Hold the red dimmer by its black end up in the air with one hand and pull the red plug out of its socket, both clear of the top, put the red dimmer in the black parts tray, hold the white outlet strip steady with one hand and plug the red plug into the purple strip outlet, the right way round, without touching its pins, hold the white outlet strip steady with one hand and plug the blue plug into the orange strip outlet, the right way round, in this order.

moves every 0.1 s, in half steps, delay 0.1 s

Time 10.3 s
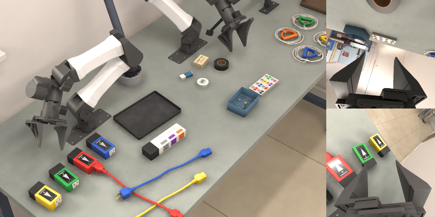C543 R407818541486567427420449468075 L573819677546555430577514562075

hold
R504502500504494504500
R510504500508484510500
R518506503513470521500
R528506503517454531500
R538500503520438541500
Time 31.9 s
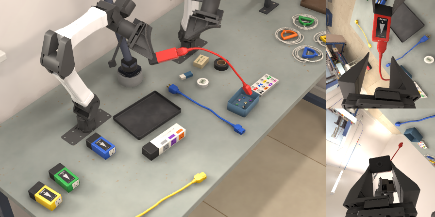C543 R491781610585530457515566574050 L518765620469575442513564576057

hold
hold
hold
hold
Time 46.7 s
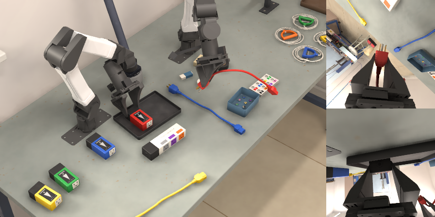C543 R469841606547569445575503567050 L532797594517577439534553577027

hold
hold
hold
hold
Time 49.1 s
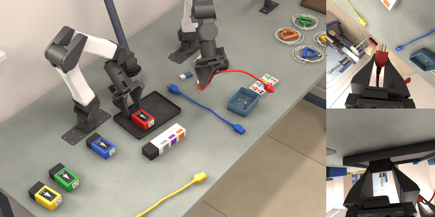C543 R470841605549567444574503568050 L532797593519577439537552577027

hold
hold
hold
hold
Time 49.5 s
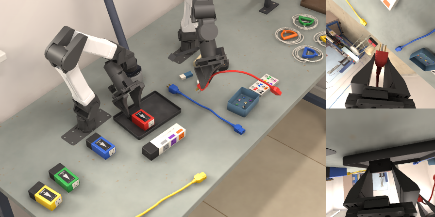C543 R470841605549566444574503568050 L532797593519577439537552577027

hold
hold
hold
hold
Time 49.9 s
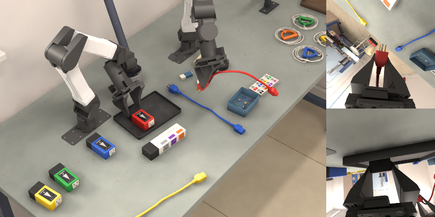C543 R470841605549566444574503568050 L532797593519577439537552577027

hold
hold
hold
hold
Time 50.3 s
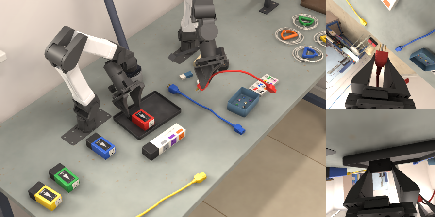C543 R470841605549566444574503568050 L532797593519577439537552577027

hold
hold
hold
hold
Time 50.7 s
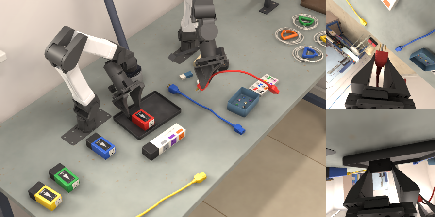C543 R471841605549566444574503568050 L532797593519577439537552577027

hold
hold
hold
hold
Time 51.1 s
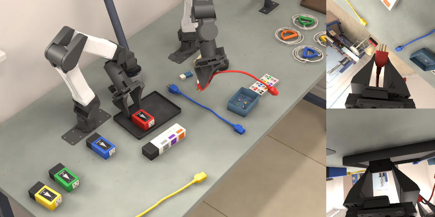C543 R471841605549566444574503568050 L532797593519577439537552577027

hold
hold
hold
R494518498500500502516
hold
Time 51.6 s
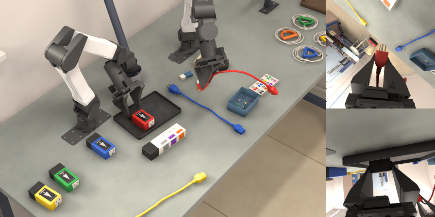C543 R471841605549566444574503568050 L532797593519577439537552577027

hold
R496512500502500502500
R496506502
R488488502502504504500
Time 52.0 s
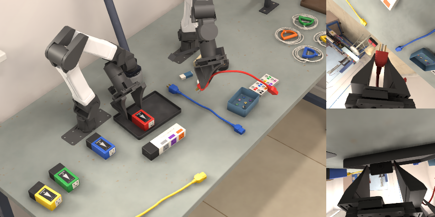C543 R470843605549566444573503568066 L532797593519577438537552577027

R482466501502506506500
R484444511506502506500
R491424526510498504500
R503420526518496503500
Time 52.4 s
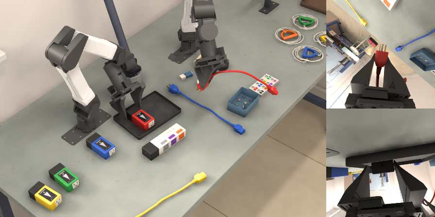C543 R469841605548567443574505567066 L532797593519577438537552577027

R508432510524498505500
R511454482530506507500
R514472456536514509500
R520480445542518508500
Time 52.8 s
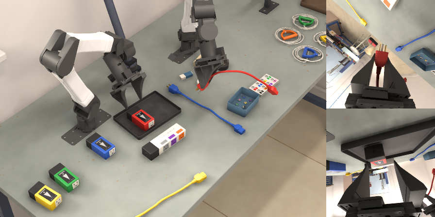C543 R471832607548571449575497566066 L532797593519577438537552577027

R526482445546520504503
R534478447548518498500
R538474449550516494500
R538478449550516496500
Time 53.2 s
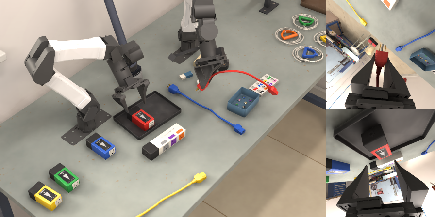C543 R474828597540580455585486551069 L532797593519577438537552577027

R538482449550516496500
R538484449550518496500
R538482447550518492500
R536486447550520490500
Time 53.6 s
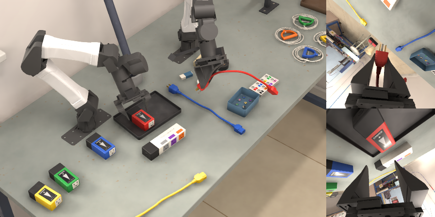C543 R476827587533588465592478532069 L532797593519577438537552577027

R530488449548522490500
R524490455548522492500
R520490461550524494503
R518490461550524494500
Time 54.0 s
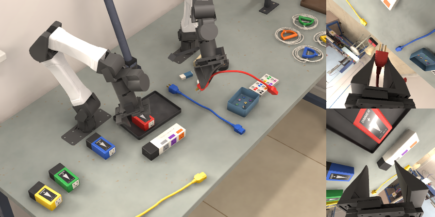C543 R477827578529593479596473511069 L532797593519577438537552577027

R516490459550528494500
R514492460550530494500
R513494464550532494500
R513494466550532494500
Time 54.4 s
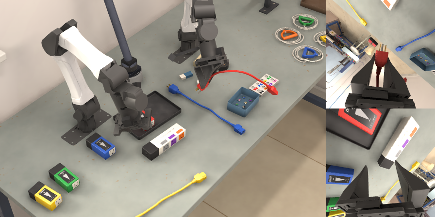C543 R479827571528596494596472491072 L532797593519577438537552577027

R511494466550534494500
R511494466550534494500
R513492466550536494500
R513492466552538494500
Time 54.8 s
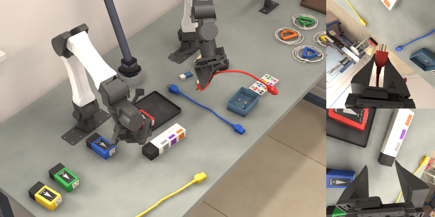C543 R479828565529595509593475472072 L532797593519577438537552577027

R513492466552538494500
R513492468554540494500
R511494470554540494500
R513494470552540494500
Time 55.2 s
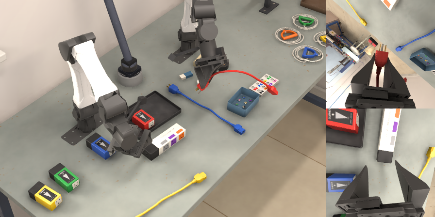C543 R480829560533592523586482452072 L532797593519577438537553577027

R513496470550540494500
R511502478548538496500
R509512486544534498500
R512522498536526499500
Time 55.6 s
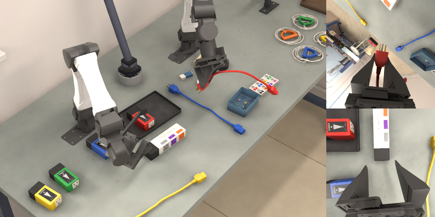C543 R480830556539584537575494435072 L532797593519577438537553577027

R516528507
R518528513
R513526515
R509522514
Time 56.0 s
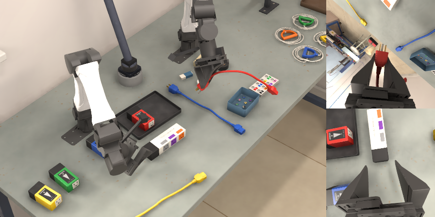C543 R481832556542580543570501429072 L532797593519577438537553577027

hold
hold
hold
R514516511504502498500
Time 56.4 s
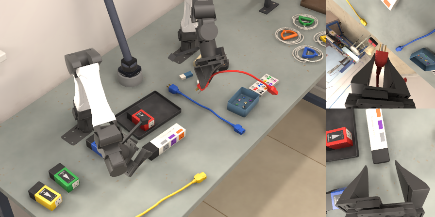C543 R482834557543580543569502428072 L532797593519576438537553576027

R521526519
R527536527
R531542531
R531544529
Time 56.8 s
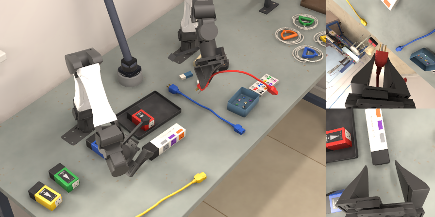C543 R483836558543580543569502428072 L532797593519576438537553576027

R531542525502504498496
R527536519
R525530515
R522522509
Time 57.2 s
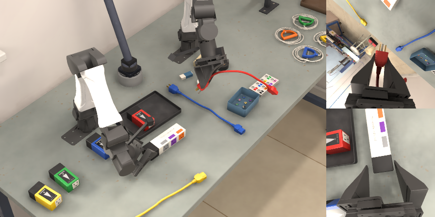C543 R486841562542579544570502428068 L532797593519576438537553576027

R520516503
hold
hold
hold
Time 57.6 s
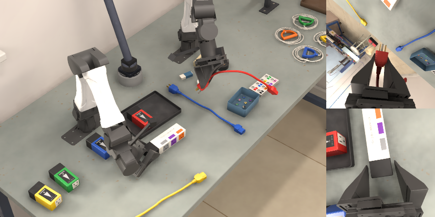C543 R488843562543580542569501428068 L532797593519576438537553576027

hold
R506504506506500498460
R506504506506500498460
R506504506506500498460
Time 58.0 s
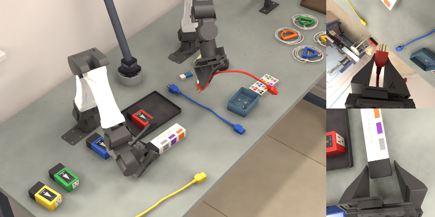C543 R488843562543580542569501427056 L532797593519576438537553576027

R506504506504500498490
R506504506504500498490
R506504506504500500490
R506500506504500498500
R506482504502500496500
R508460502498500494500
R512444498488496492500
R516430495476494487500
R520430497465490481500
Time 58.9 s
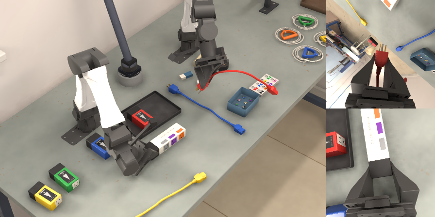C543 R488842562543580542569501427048 L532797593519576438537553576027

R526438499457486476500
R528450505453482474500
R528460511449480474500
R527464517447478474500
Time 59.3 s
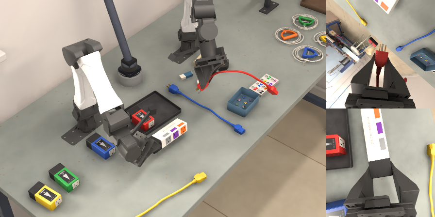C543 R491834562548583528572480434048 L532797593519576438537553576027

R527462517443478472500
R534456509441478470500
R536454505439480468500
R538454503439480468500
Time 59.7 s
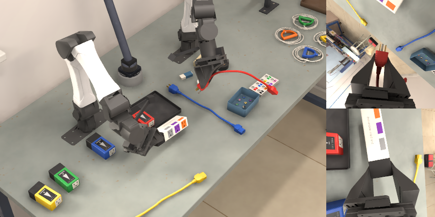C543 R493830565553583516575462446048 L532797593519576438537553576027

R538454503437480468500 L507490482
R538450503437480468500 L505502480494508496500
R538448503437480468500 L503518478494516498500
R538446503437480468500 L501532476494524498500
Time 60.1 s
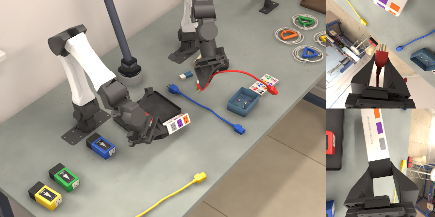C543 R497825567562579500574441467048 L532797593519576438538553576027

R538446503437480466500 L495548474494528498500
R536448507439480466500 L489566476498530498500
R534454509443482468500 L481576473500528498500
R530464509453484472500 L477572469500520498500
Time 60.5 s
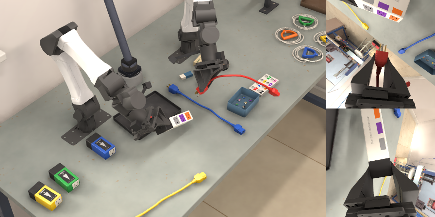C543 R500821569569571489570430486048 L531801591513575436544553572027

R524480505463488479500 L477566465500514498500
R518504501474492489500 L477558469
R510526498486496497500 L475550473
R508532498 L473542479
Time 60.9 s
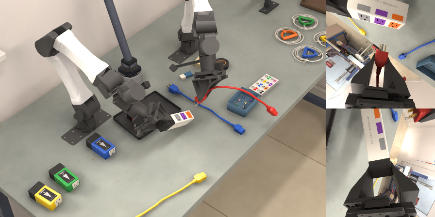C543 R501821571573566484567426500048 L529809589510577436548552570027

R508528498494498498500 L479534483
R508518498
L495518486
L498514488498498498500
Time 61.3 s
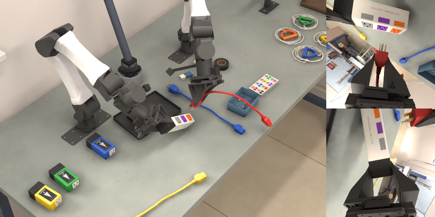C543 R502823571574565483567425502048 L526812588508576436550552569027

hold
hold
hold
hold
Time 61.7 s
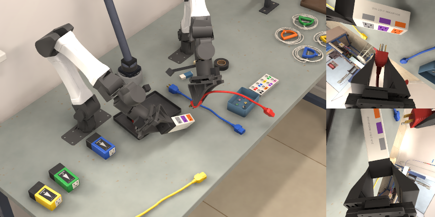C543 R502823571574565483566425503048 L526812588508576435550553569027

hold
hold
hold
hold
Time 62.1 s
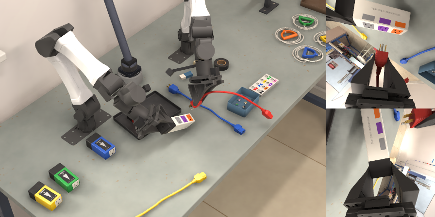C543 R502823571574565483566425503048 L526812588508576435550553569027

hold
hold
hold
hold
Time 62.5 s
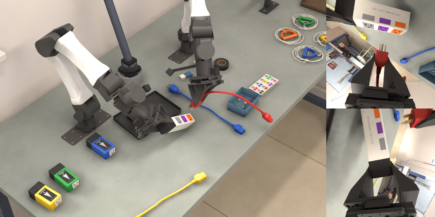C543 R502823571574565483566425503048 L526812588508576435550553569027

hold
hold
hold
hold
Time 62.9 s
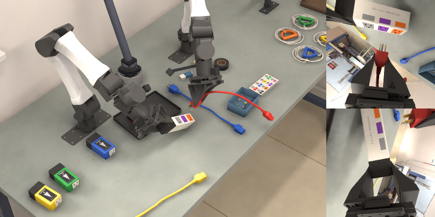C543 R502823571574565483566425503048 L526812588508576436550553569027

hold
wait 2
L493516486498500502500
L487516481496502506500
L479524477
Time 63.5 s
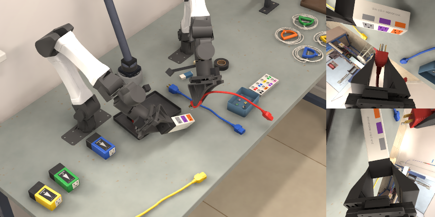C543 R502823571574565483566425503048 L526812587508576435550553569027

L475532475496504508500
L471538477496504508500
L473542479498504508500
L481542481500502504500
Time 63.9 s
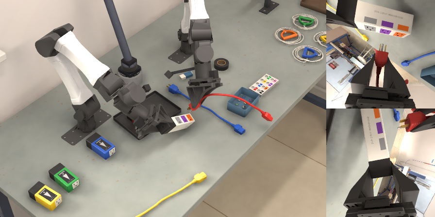C543 R502823571574565483566425503048 L524814586506575434550555567027

L489536484500498502500
L493530486
L492528490
L492528492
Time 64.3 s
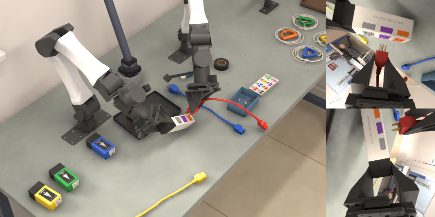C543 R502823571574565483566425503048 L522817585505576435549555567027

hold
L494524492
hold
hold
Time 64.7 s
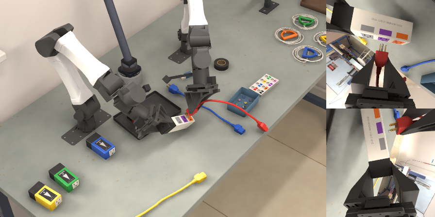C543 R502823571574565483566425503048 L522819585505576435549555568027

hold
hold
hold
L498518494
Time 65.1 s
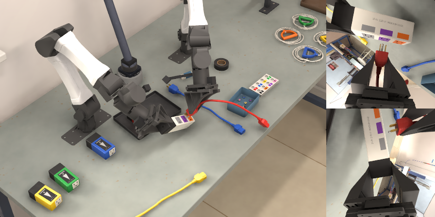C543 R502823571574565483566425503048 L522819584505575434549555567027

hold
hold
hold
hold
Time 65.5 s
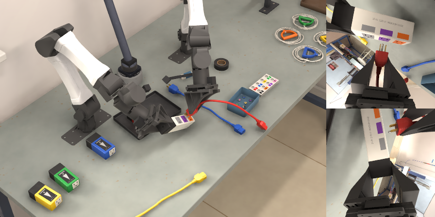C543 R502823571574565483566425503048 L522819584505575434549555567027

hold
hold
hold
hold
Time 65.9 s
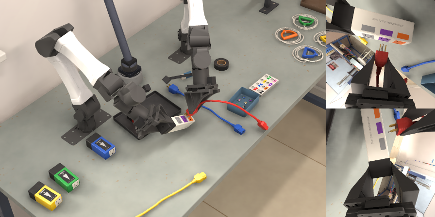C543 R502823571574565483566425503048 L522819584505575434549555567027

hold
L496522492
L494526492
L494530490
L492532490
L492530490
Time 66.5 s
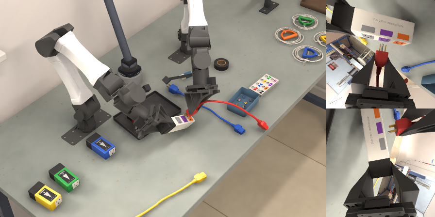C543 R502823571574565483566425503048 L521819584505575434549555567027

L492528490500498498500
L494524490
L492524492500498498500
L486532499504500500500
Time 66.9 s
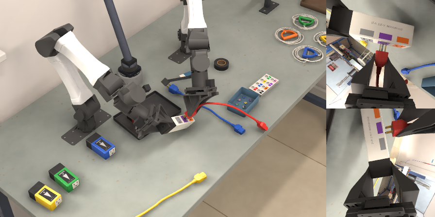C543 R502823571574565483566425503048 L520821584505576435549555567027

L476546509510504502500
L459562524518508507500
L447572536524512511500
L448572540526512511500
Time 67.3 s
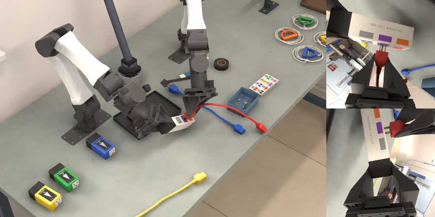C543 R502823571574565483566425503048 L519822583504576435549555567027

hold
L453568538
hold
R504506502498498500500 L446574546528514511500
R522476509501494486500 L407610580545524522500
R541442518503488470500 L363652625567534533500
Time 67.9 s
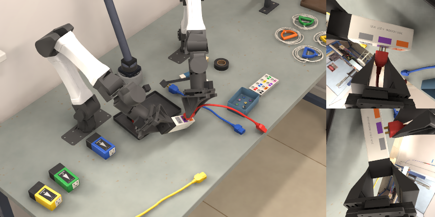C543 R502823571574565483566425503048 L518823584504576435549555567027

R553418522504484460500 L327682674588542543500
R563400528504482452500 L299706718608550550500
R569386531504478446500 L288718754622554555500
R575378535504478444500 L277730778632558557500
